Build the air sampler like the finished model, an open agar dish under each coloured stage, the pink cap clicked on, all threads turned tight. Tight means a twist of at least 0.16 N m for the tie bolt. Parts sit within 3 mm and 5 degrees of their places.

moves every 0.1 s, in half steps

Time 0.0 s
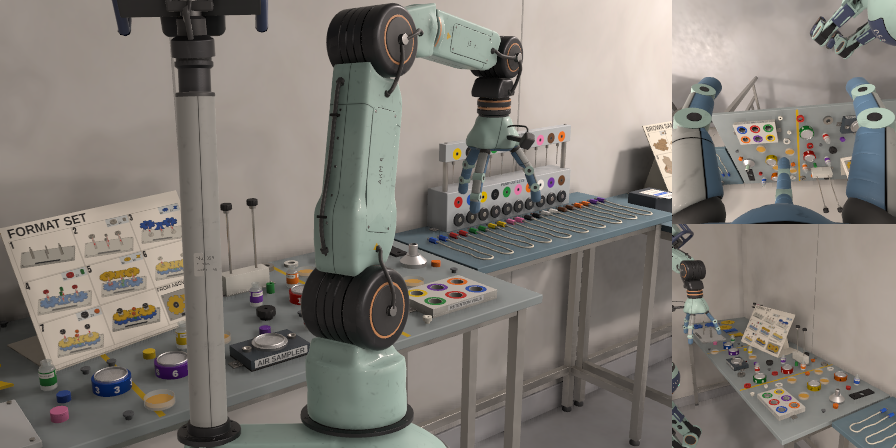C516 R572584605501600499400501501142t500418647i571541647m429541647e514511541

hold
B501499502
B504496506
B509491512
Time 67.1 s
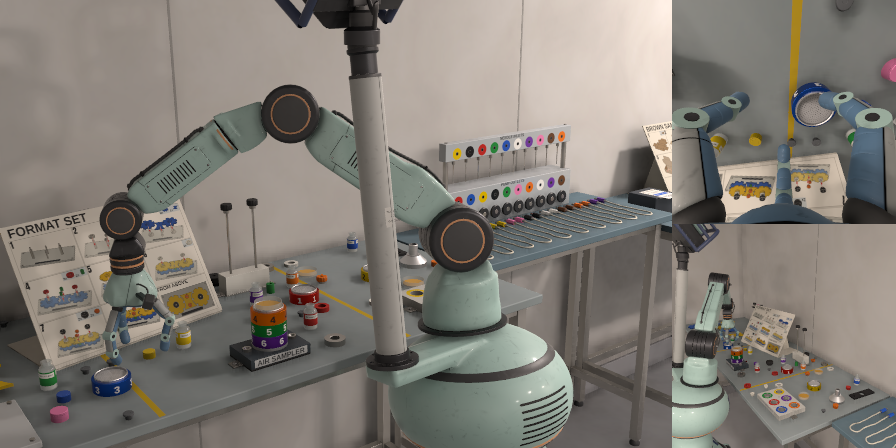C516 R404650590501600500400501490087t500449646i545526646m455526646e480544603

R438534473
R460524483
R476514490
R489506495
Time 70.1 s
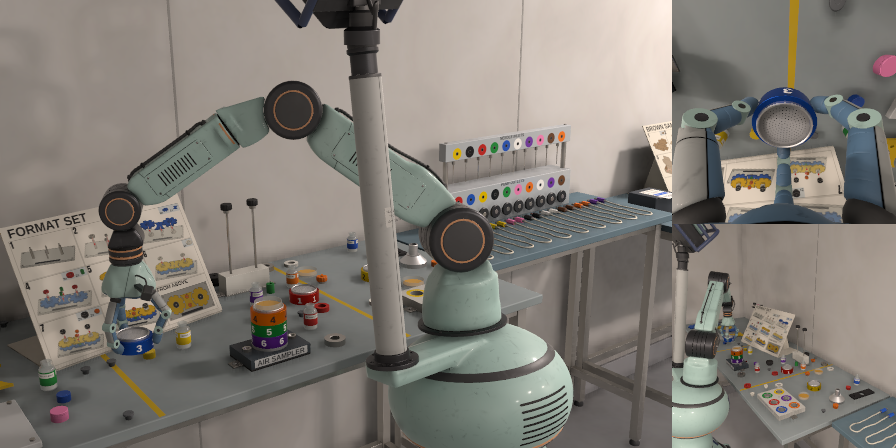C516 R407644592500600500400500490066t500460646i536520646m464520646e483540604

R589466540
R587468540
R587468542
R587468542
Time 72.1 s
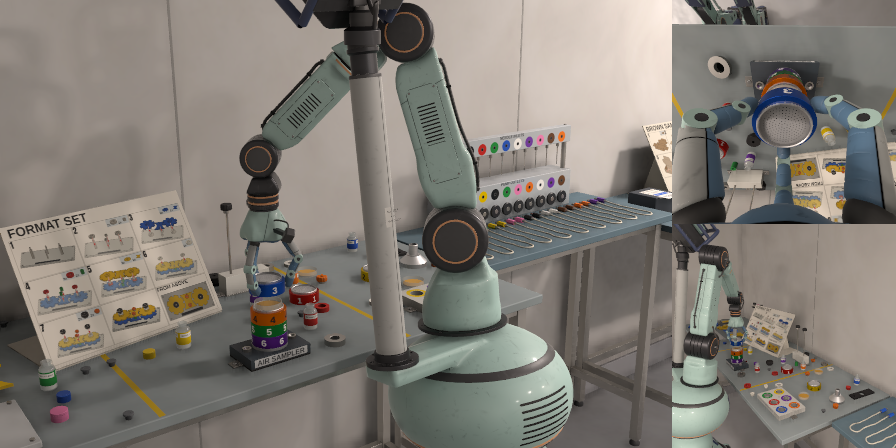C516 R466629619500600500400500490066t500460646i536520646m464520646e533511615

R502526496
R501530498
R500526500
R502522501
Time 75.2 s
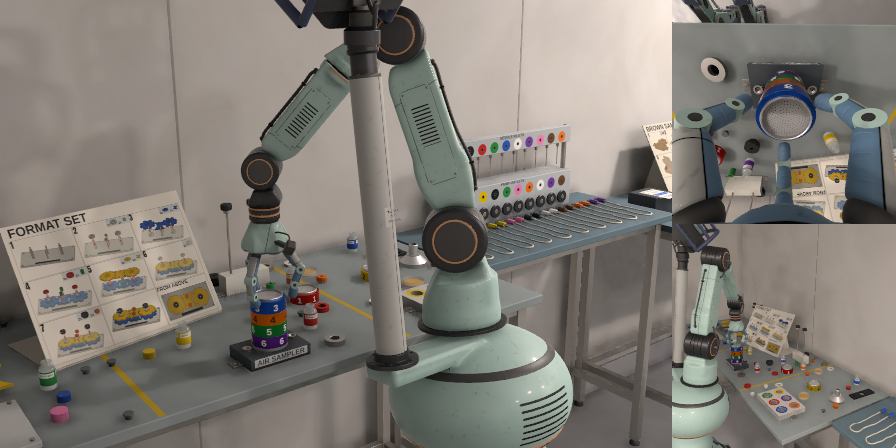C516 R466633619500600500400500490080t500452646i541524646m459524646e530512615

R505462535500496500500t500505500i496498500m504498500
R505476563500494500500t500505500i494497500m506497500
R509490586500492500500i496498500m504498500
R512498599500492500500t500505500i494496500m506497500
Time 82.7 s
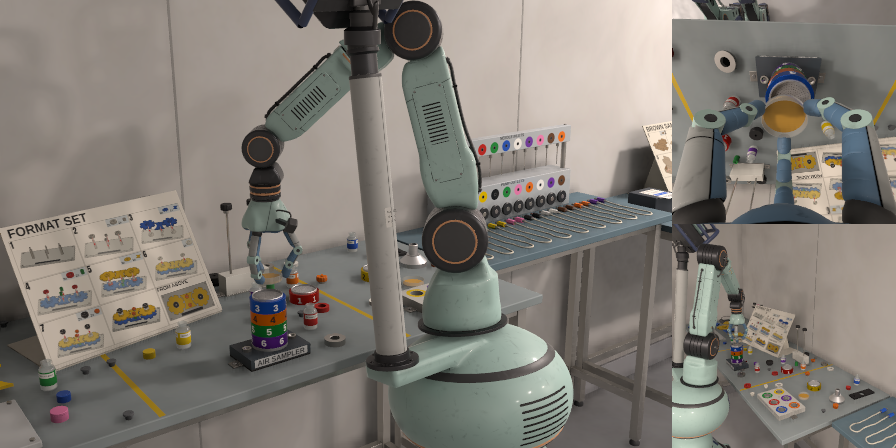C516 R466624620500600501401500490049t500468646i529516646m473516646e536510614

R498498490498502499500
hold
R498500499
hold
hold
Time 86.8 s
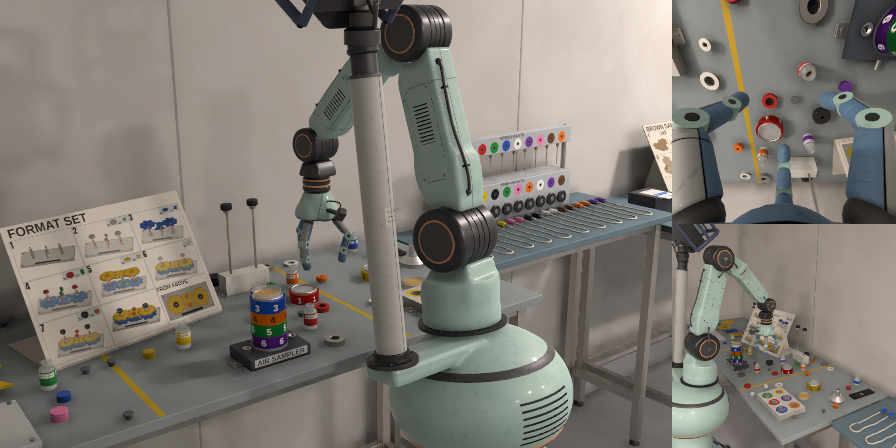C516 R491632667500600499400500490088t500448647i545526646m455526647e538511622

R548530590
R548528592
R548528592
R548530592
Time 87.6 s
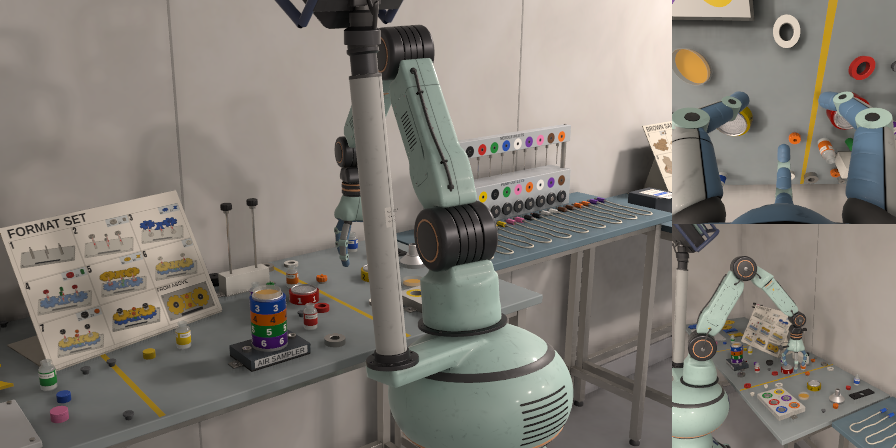C516 R512644707500600499400500490088t500448647i545526646m455526647e533521646

R546530590
R545532587
R541536581
R533534564503502499500
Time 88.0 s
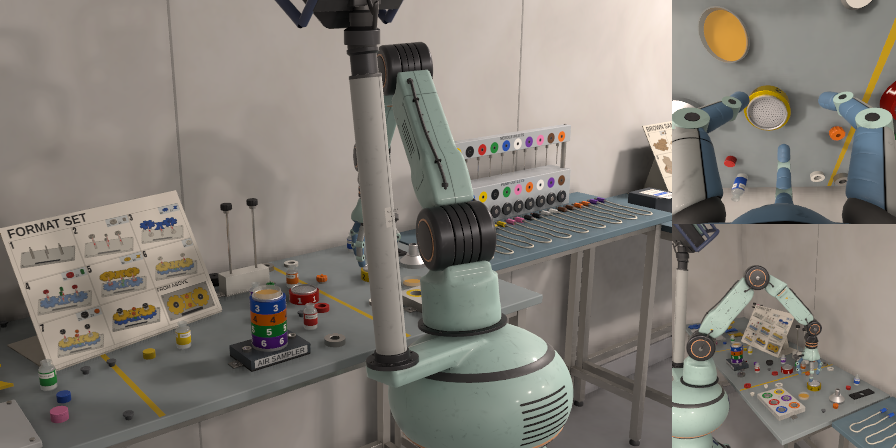C516 R522651725499600499400499490088t500448647i545526646m455526647e535530660

R520528539
R511520520
R504512511
hold
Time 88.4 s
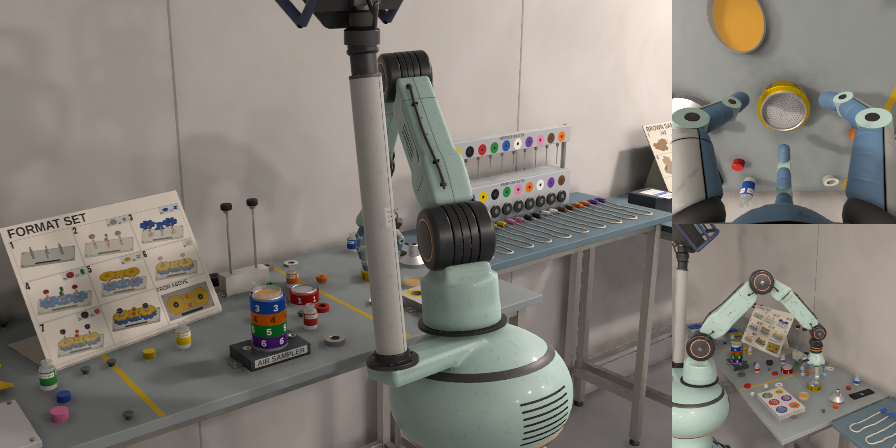C516 R524655729500600500400500491088t500448647i545526646m455526647e536535665

hold
R500500500
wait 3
R500518500
R500534500t500506500i495497500m505497500
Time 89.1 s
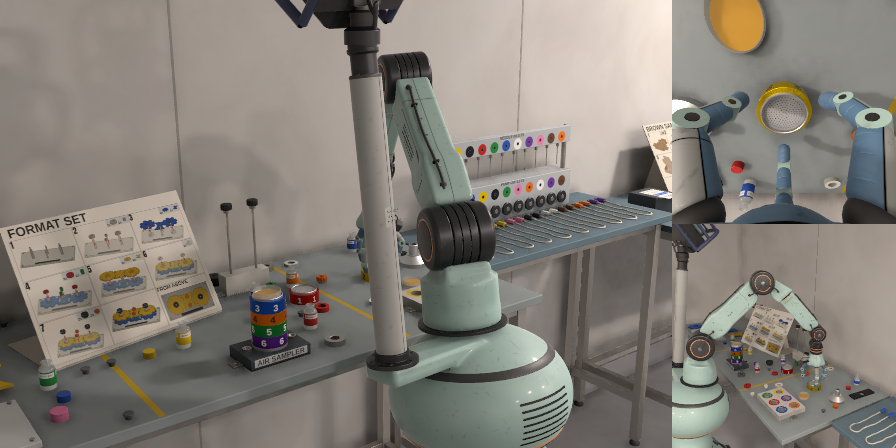C516 R524658729500600500400500491087t500448647i545526646m455526647e536535666

R499538502t500512500i489494500m510494500
R499532502t500512500i489494500m510494500
R500518500t500502500i498498500m503499500
Rt500506499i492495499m508495498
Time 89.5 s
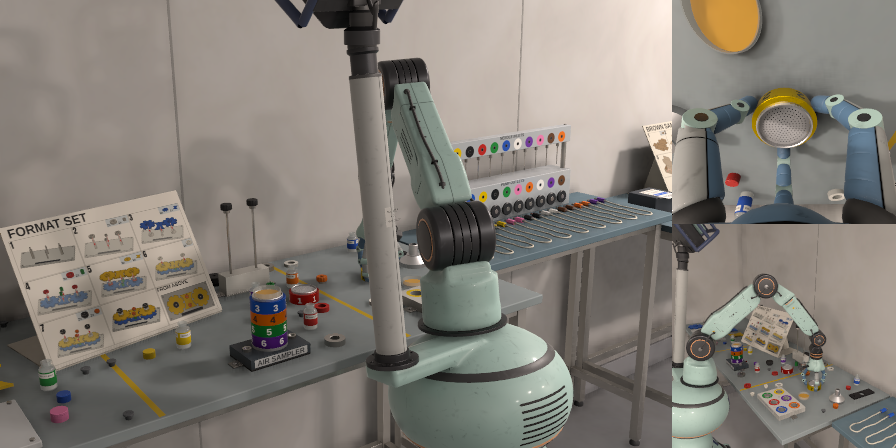C516 R524663729500600500400500491070t500458647i537521647m463521647e535539669

Rt500512497i484491496m516491496
Rt500516496i480489494m520489494
hold
hold
Rt500514497
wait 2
R498474499
R497448497
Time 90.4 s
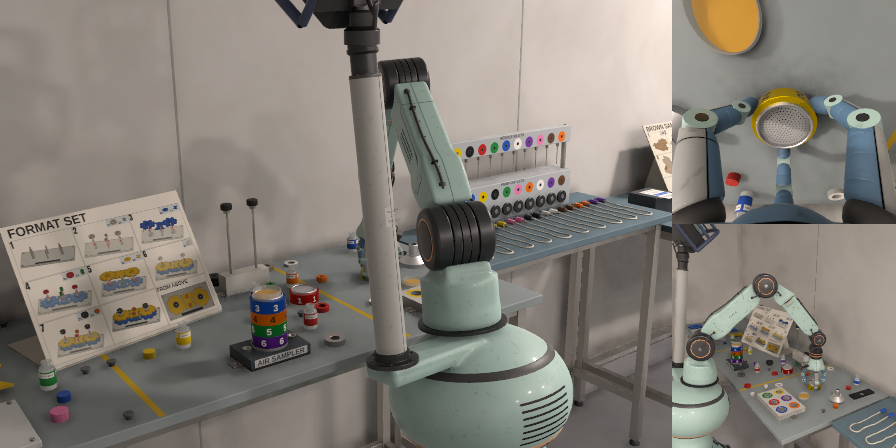C516 R524661729500600500400500491066t500460646i535520646m464520646e535538668

R495434487500498500500
R487436475
R474446450
R462460425
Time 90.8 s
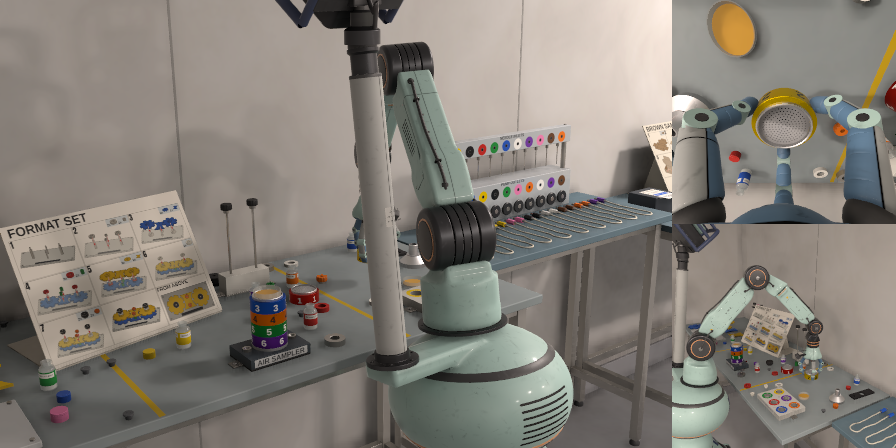C516 R520648723500600500400500490066t500460646i535520646m464520646e535529658

R453468412
R451472407
R450474404
R450474403
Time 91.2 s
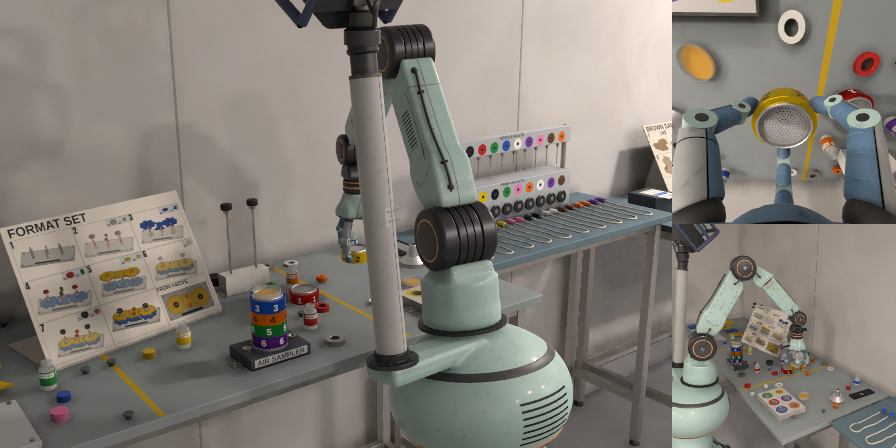C516 R510641703500600501400500490066t500460646i535520646m464520646e534520644

R450474403
R449474402
R448474404
R450474404
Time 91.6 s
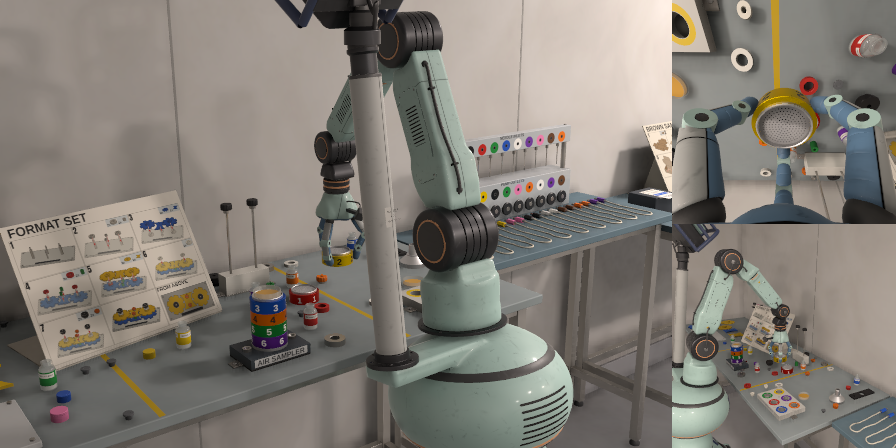C516 R499636682500600501400500490066t500460646i535520646m464520646e535514629

R450474404
R448472404
R449472402
R449474402
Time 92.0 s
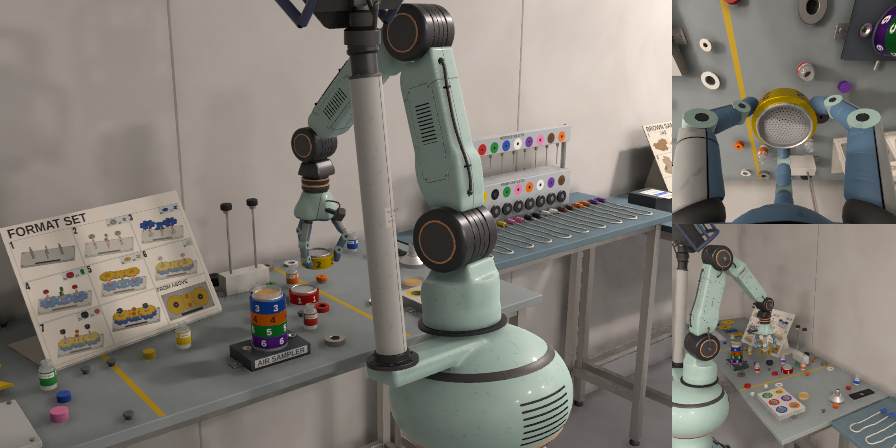C516 R488630661500600501400500490066t500460646i535520646m464520646e539510619

R450474404
R450474404
R449478402
R448482404
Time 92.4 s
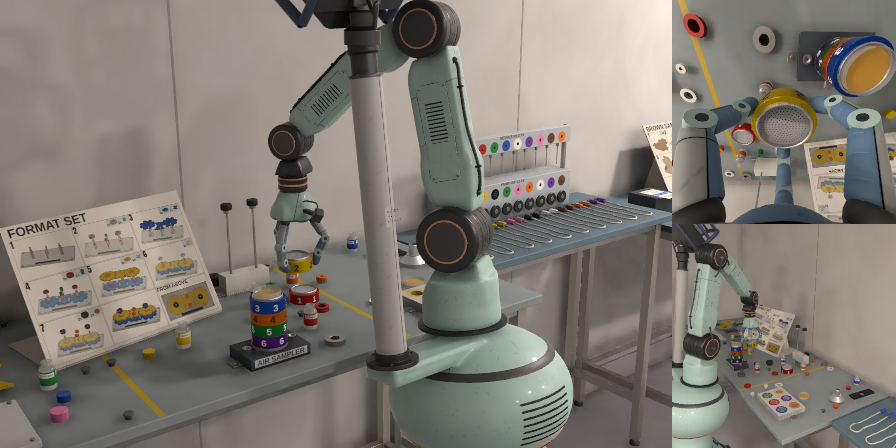C516 R477625640500600501400500490066t500460646i535520646m464520646e542509615

R447486405
R451490411
R465494435
R477498457
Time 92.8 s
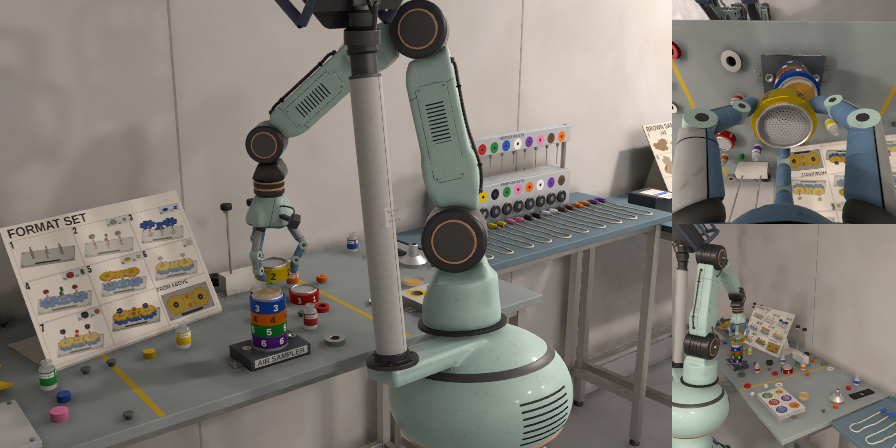C516 R468622622500600501400500490066t500460646i535520646m464520646e539510614

R486500477
R493500491498500499500
R497498497
hold
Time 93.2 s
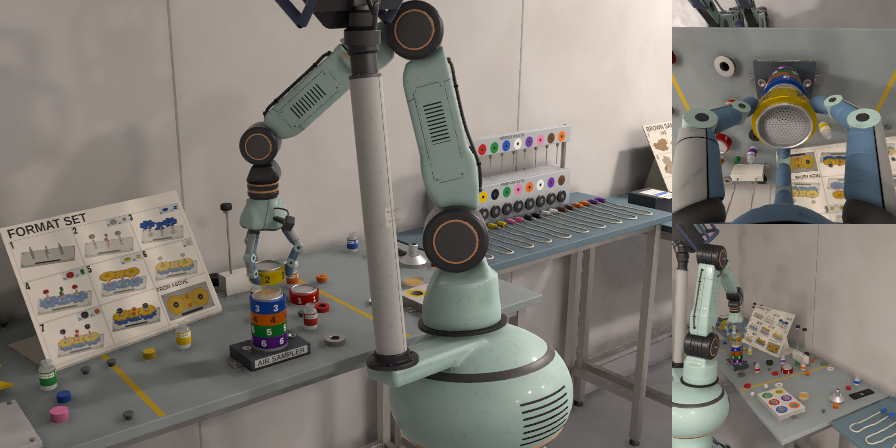C516 R466622618500600500400500490066t500460646i535520646m464520646e537510614

hold
Ri481490494m520491494
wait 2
R500514500
R499528502
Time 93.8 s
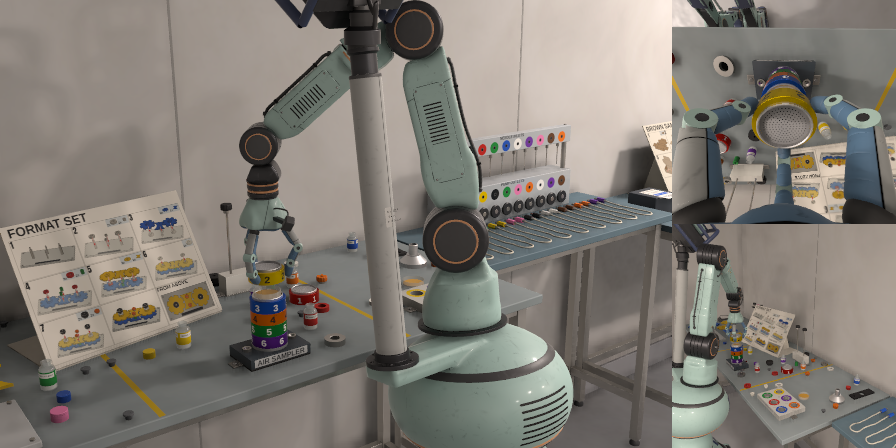C516 R466624618500600500400500490066t500460646i536520646m464521646e536510614

R499532502
R500528500
R503522499
R500516500
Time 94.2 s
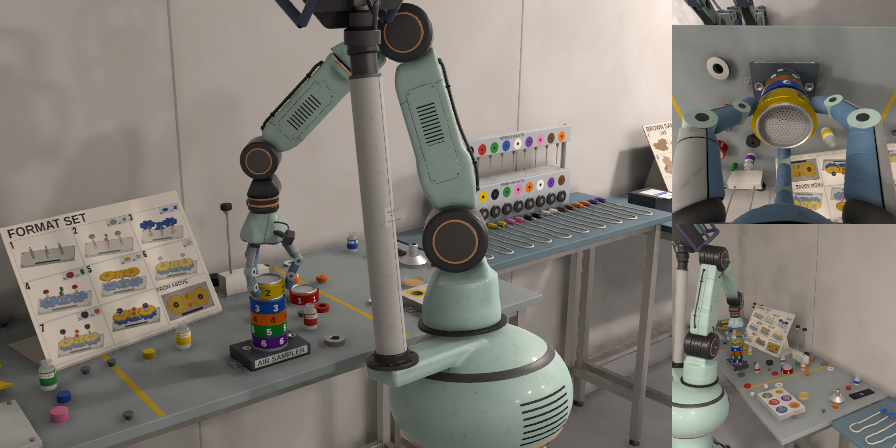C516 R466630619500600500400500490066t500460646i536520646m465521646e532511615

R500512500
R500510500
hold
hold
hold
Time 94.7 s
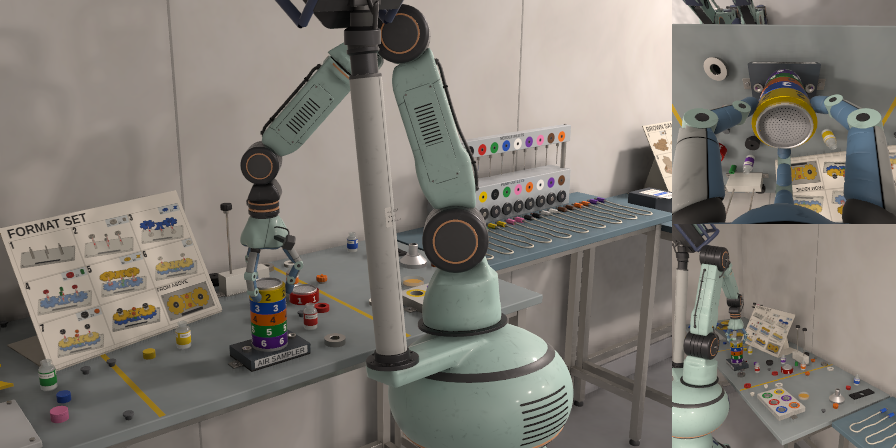C516 R466632619500600500400500490068t500459646i537521646m463521647e531512615

Rt500507499i490495498m510495498
Rt500499500i499500500m500500501
Rt500498500i502501500m498501500
Rt500497500i503502500m497502500
Ri502501500
R500502500
Rt500499500
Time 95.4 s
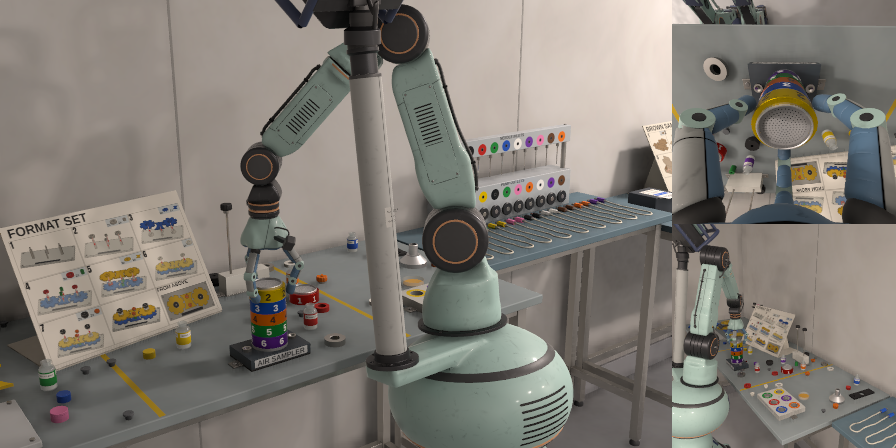C516 R466632619500600500400500490073t500456646i539522646m461523646e530512615

Rt500499500
Rt500499500
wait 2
R502478501t500495500i504503500m497502500
R505456504
R513452514m497501500
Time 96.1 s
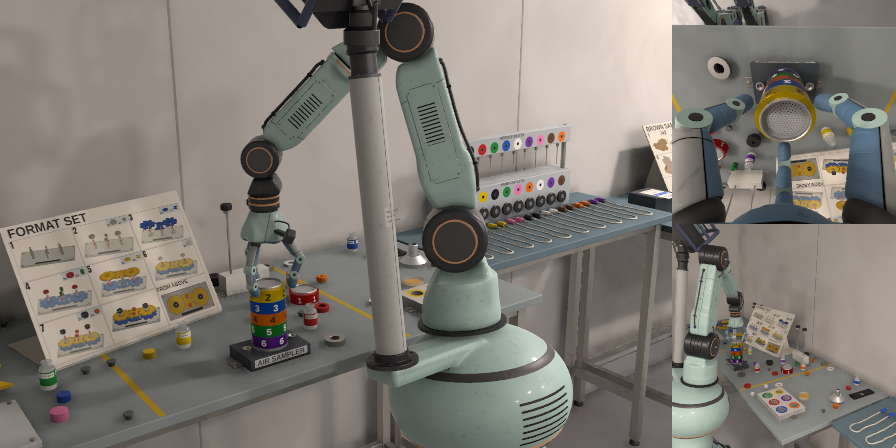C516 R466627619500600500400500490080t500452646i541524646m459524646e534511615

R525460528t500505500i496498500m504497500
R541474550t500505500i494496500m506496500
R555490569i496498500m504498500
R563500577t500505499i494497499m506497499
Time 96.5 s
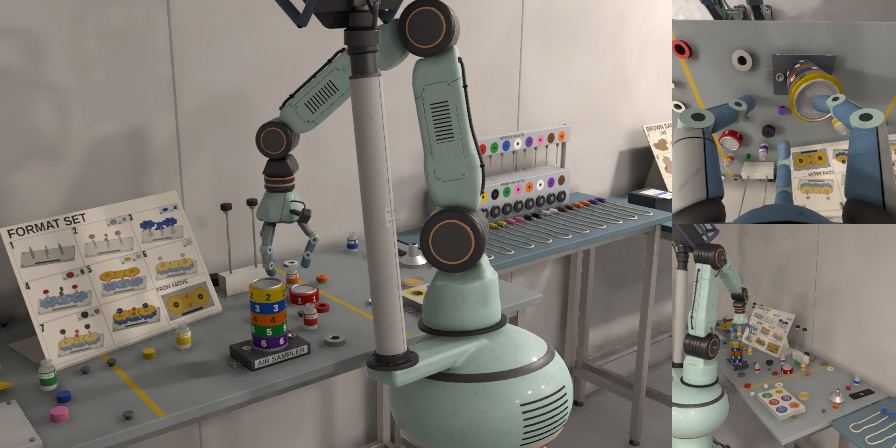C516 R475622629500600500400500490071t500456646i538522646m463521647e544509614

R566506580t500511498i487493497m513493497
R566514580t500500501i500500501m499500500
R566524580
R566530580
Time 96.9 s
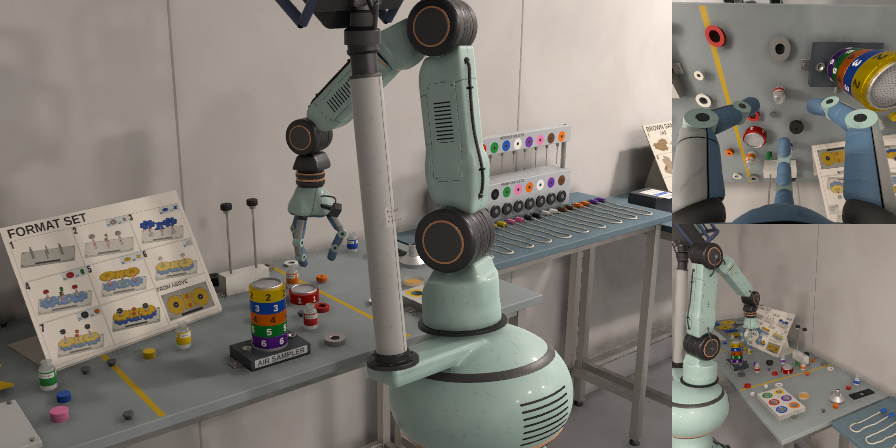C516 R489624646500600499400500490064t500459647i534520646m466519646e548508612

R566532580t500498500
R564532580
R566532580
R566532580
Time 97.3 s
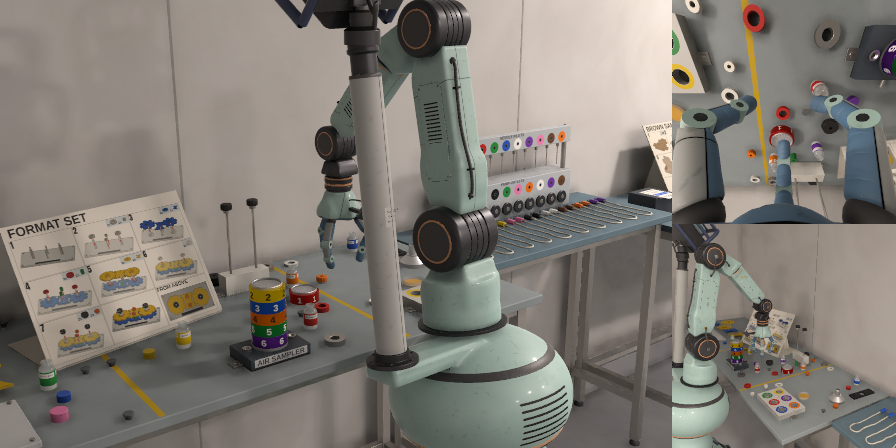C516 R503631663500600499400500490069t500457647i536521647m463521646e545509616

R564532580
R566532580
R566532579
R566532580
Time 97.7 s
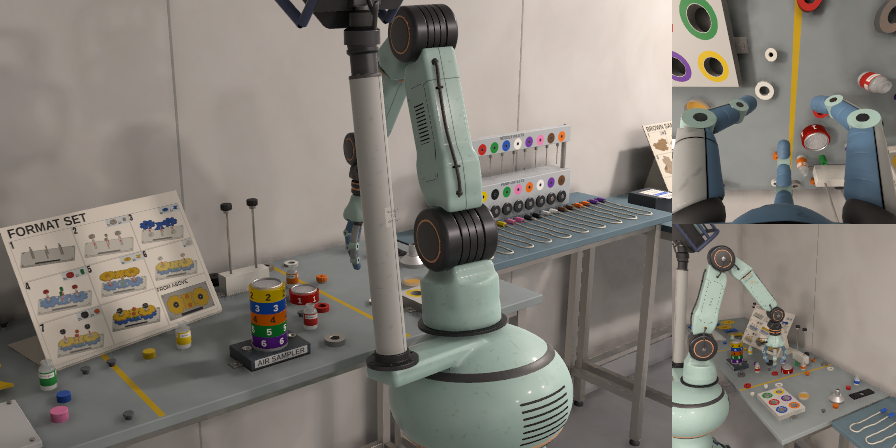C516 R518638680500600499400500490069t500457647i536521647m463521646e541512626

R566534580
R565534578
R564536580
R563540577
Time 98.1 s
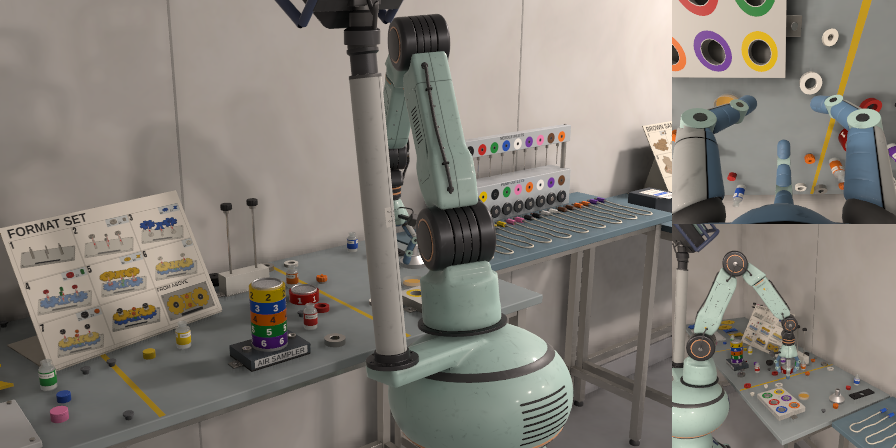C516 R532645697500600499400500490069t500457647i536521647m463521646e541517641

R562546574
R558550568
R550550561502502501500
R535540545
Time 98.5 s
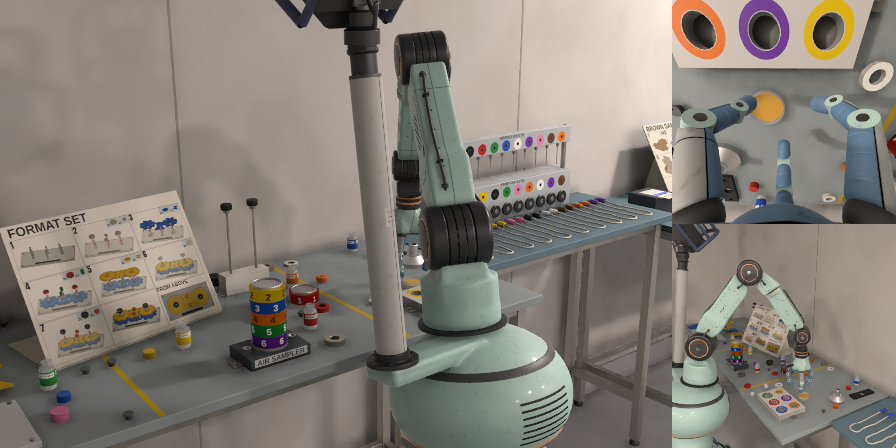C516 R544655712499600499400499491069t500457647i536521647m463521646e544526657

R521526527503500499500
R512514514
R506508507
hold
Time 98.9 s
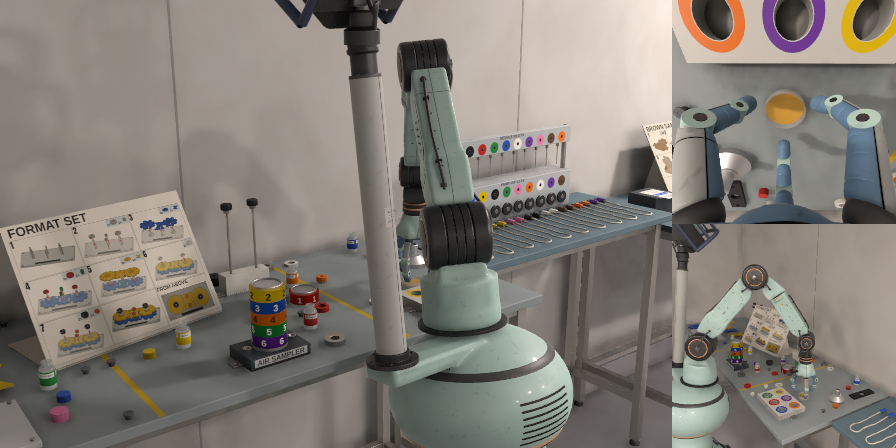C516 R547659716500600500400500491069t500457647i536521647m463521646e545529661

hold
hold
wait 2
R499508497
R497518497t500506500i495497500m505497501
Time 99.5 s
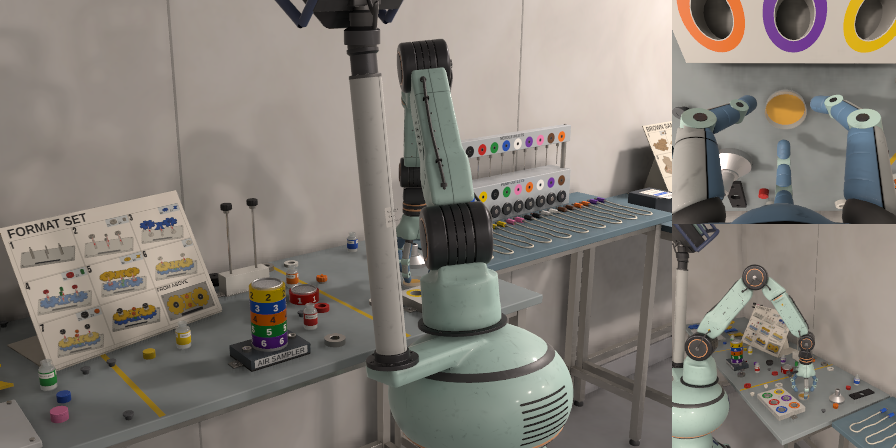C516 R547660716500600500400500491069t500457647i536521647m463521646e545529662

R496520498t500511500m509495501
R498516499t500505500m505497500
R500510500t500505500i495497500m505497500
Ri497498499m503498499
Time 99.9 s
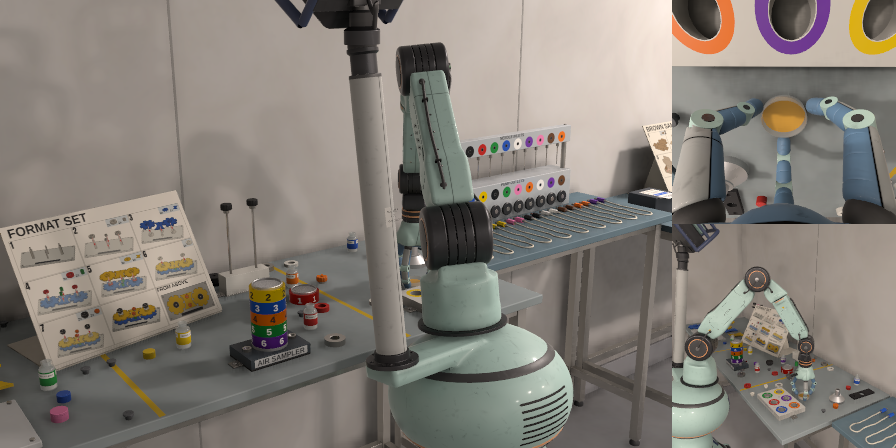C516 R547663716500600500400500491055t500465647i531518647m470517647e545531664

Rt500506499i493496498m507496498
Rt500502499i497498499m503499499
Rt500505498i494496498m506497498
Rt500508498i490494497m510494497
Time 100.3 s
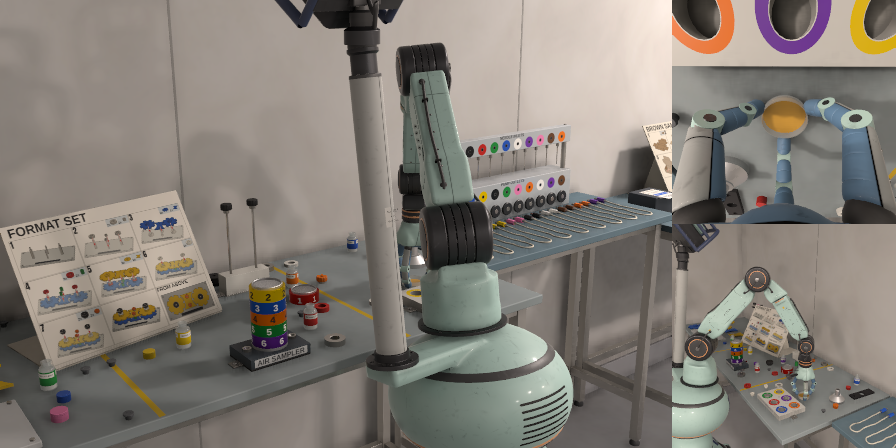C516 R547663716500600500400500491050t500467646i529517646m472516646e545531664

Rt500509497i488493496m511493496
hold
Rt500508498
Ri489494497
hold
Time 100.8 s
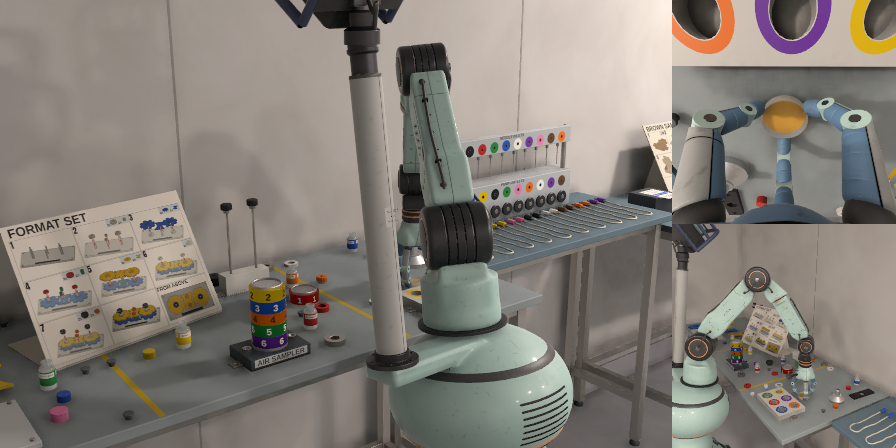C516 R547663716500600500400500491049t500468646i528516646m472516646e545531664

hold
R501478498
R499454497
R493438491
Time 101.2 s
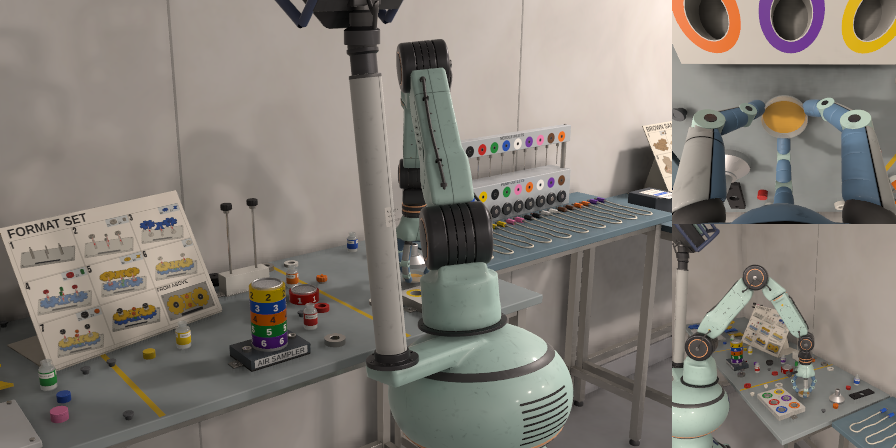C516 R547658716500600500400500491049t500468646i528516646m472516646e545528660

R486434483
R469446465
R452460445
R441468429
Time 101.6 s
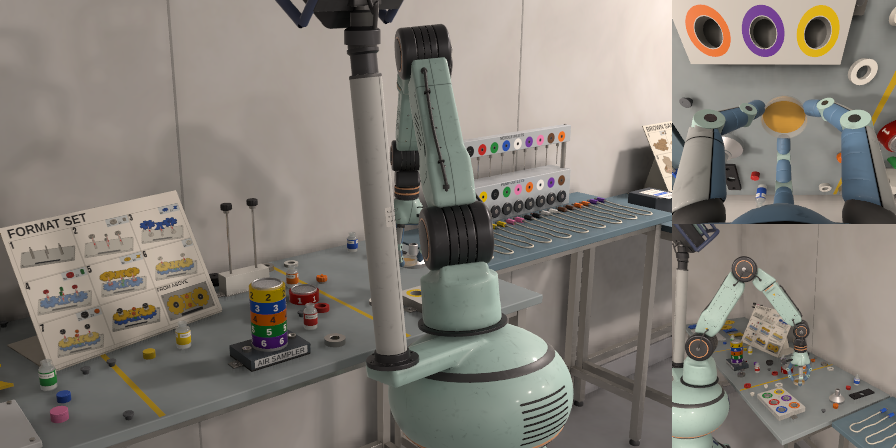C516 R540646708500600500400500491049t500468646i528516646m472516646e543521648

R437470423
R435472422
R434472421
R434472421
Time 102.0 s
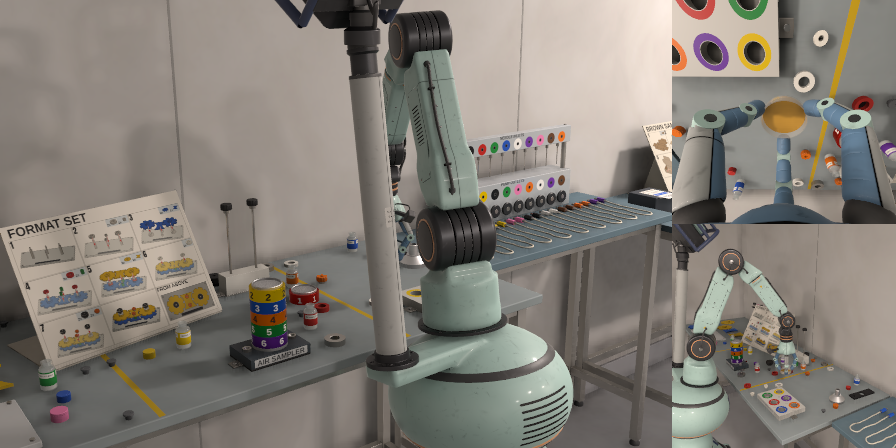C516 R526640691500600501400500491049t500468646i528516646m472516646e541514633

R435472422497500501500
R435472422
R435474424
R434474421
